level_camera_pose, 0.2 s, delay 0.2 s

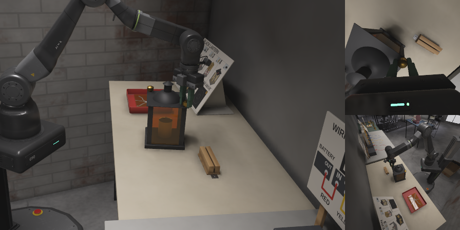R 91 542 1300, 0 100 0, 70 0 -71, 25. Base. Camera 738, 3 42 91, 100 -8 0
R523636575500600500570500429025 B500500500

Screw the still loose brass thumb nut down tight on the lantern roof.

R523635575500600500537500407000
